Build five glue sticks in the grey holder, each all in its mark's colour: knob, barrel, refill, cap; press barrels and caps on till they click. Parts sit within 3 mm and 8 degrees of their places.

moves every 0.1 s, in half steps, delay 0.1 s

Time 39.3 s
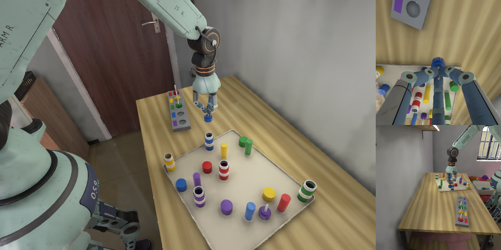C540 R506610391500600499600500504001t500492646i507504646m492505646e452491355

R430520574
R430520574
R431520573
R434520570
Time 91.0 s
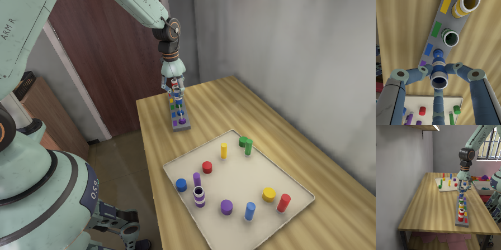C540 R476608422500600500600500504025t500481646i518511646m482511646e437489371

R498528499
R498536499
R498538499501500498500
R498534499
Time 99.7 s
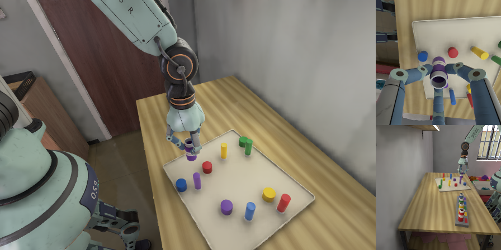C540 R489603343500600499600500495025t500480646i519511646m483510646e439471329

R483506605
R484506601
R486504603
R484506603
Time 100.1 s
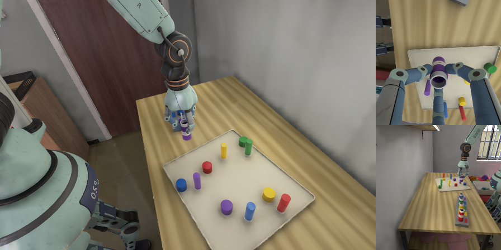C540 R485604365500600499600500495025t500480646i518511646m483510646e438473340

R484506603
R484506603
R484504603
R485506599
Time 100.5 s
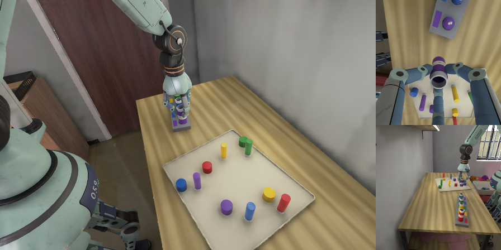C540 R482605388500600499600500495025t500480646i518511646m483510646e438477351

R486508591
R490512567
R494512538
R498508518
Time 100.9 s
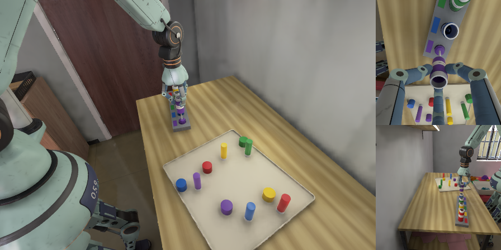C540 R479607405500600499600500495025t500480646i518511646m483510646e438482361

R499504508
hold
R500500500
hold
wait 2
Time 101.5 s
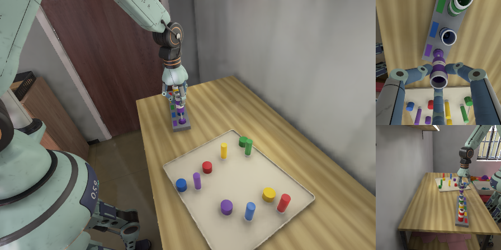C540 R479608407500600500600500495025t500480646i518511646m483510646e438483363

hold
R500514500i486491493m515492493
R497528501
R498536499499500502500
R500538500t500508497i491494496m510495496
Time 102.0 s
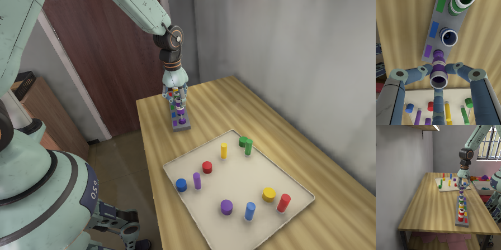C540 R479611407500600500600500495025t500480646i519511646m483510646e439485364

R500534500
R500526500
R500520500m510494495
R500514500
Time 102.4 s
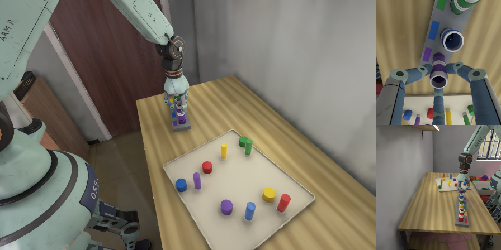C540 R479618407499600500600501495025t500480646i519511646m483511646e442489366

R500514500
R500514500
R500516500
R500522500t500510496i489494495m511494495
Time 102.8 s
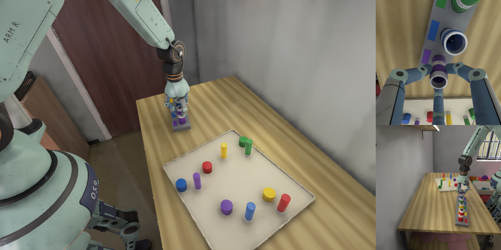C540 R479621407499600500600501495025t500480646i519510646m483510646e443491367

R500526500t500511495i487493494m513493494
R500530500t500512495i486492494m515491493
R500530500i486492494
hold
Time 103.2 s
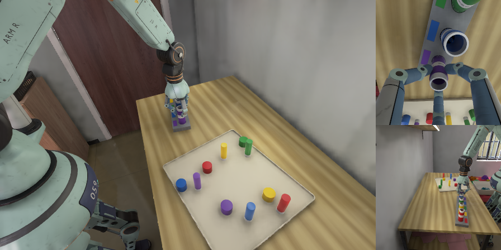C540 R479622407499600500600501495024t500480645i518510645m483510645e443492368

hold
R500514500
R500502500
R500496500
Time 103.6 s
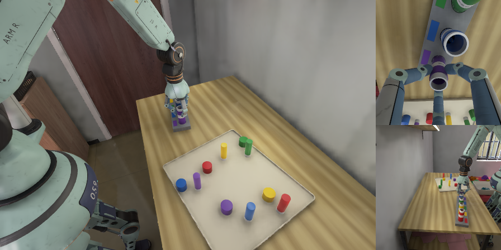C540 R479622407499600500600501495024t500480645i518510645m483510645e443492368

R500490500
hold
R500496500t500508497i490495496m510494495
hold
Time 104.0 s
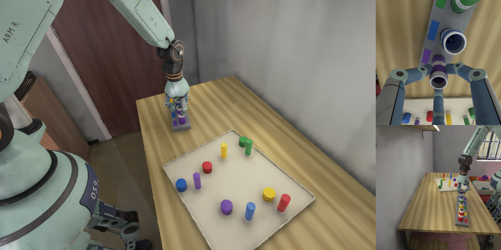C540 R479621407499600500600501495025t500480646i519511645m483510646e443490367

hold
hold
R500508500
R500514500t500506497i493496497m508495496
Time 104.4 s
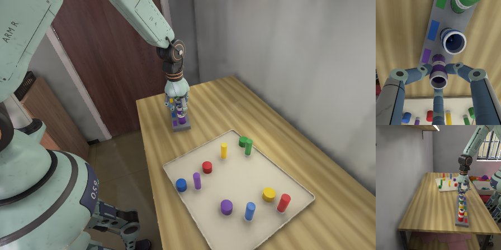C540 R479621407499600500600501495025t500480646i519511646m483510646e443490367

Rt500502499i497498499m503498499
Rt500499500i501501500m499501500
Rt500497500i503502500m497502500
Rt500495500i505503500m496503500
Rt500492501i507504501m493504501
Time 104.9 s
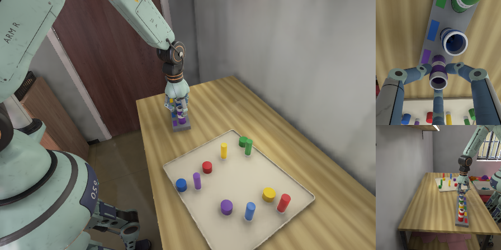C540 R479622407499600500600501495029t500478646i520512645m481511646e443491367

Ri504502501m495503501
Rt500497500
hold
hold
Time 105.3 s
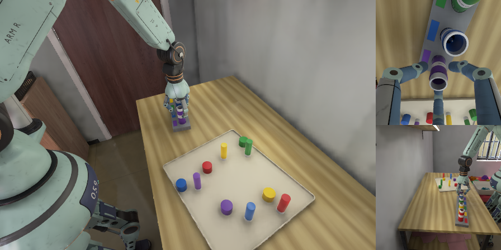C540 R479622407499600500600501495042t500471647i525515646m475515647e443491368

hold
R500480500
R502456494
R519446471
R537446445t500505500i496498500m504498500
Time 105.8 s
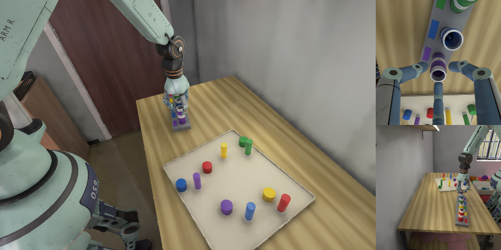C540 R479616406499600500600501496042t500471647i525515646m475515647e442489366

R551466425
R561488414t500501499i498499499m503498499
R565502409t500505498i492496497m508495497
R563504410t500503499i497498499m503498499
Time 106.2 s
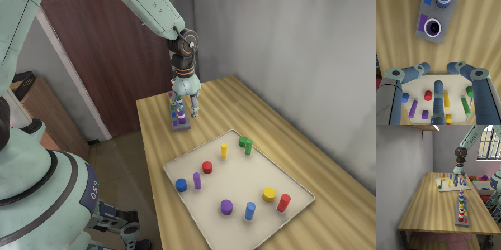C540 R491610389499600500600501495034t500474646i522513646m479513646e444484355

R561506409t500507498i493496497m507496497
R560506411t500509497i489494496m511494495
R563506410t500497502i504502502m496502502
R563504410
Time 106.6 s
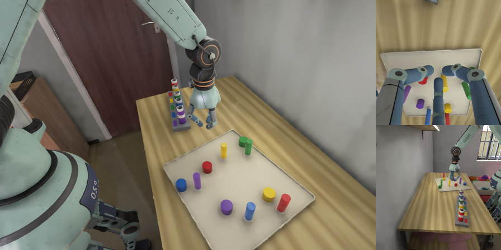C540 R505611369499600500600501495014t500483643i512507642m488507642e451485346

R563504410499500497500
R563506410
R563506408
R563506410
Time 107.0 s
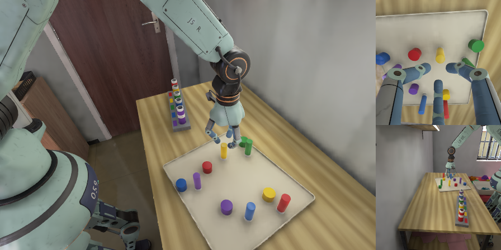C540 R519612350499600500600501495032t500476647i521512646m480512647e458489336

R561504409
R560504411
R563506410
R562506412
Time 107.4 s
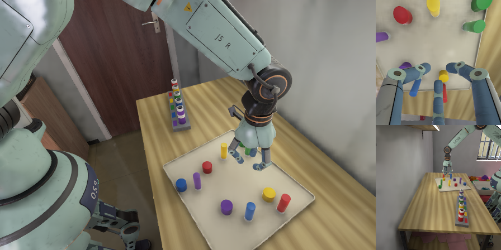C540 R533613330499600500600501495032t500476647i521512646m479512647e465495326

R560506411
R556508418
R542512439
R527514461
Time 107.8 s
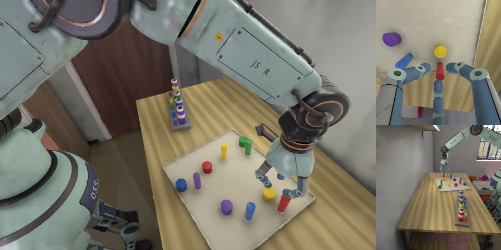C540 R546615311499600500600501495032t500476647i521512646m479512647e472506316

R513508483
R504502495
hold
hold
R500514500
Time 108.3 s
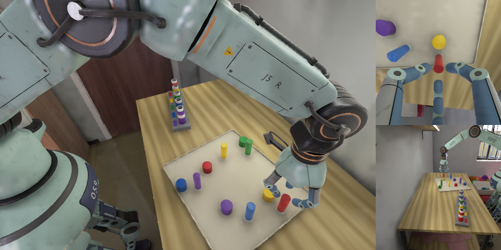C540 R548616308499600500600501495032t500476647i521512646m479512647e474510314

R501526498501500498500t500505500i496498500m504498500
R503530499
R503524499t500505500m504497500
R500514500t500505500i496498500m504497500
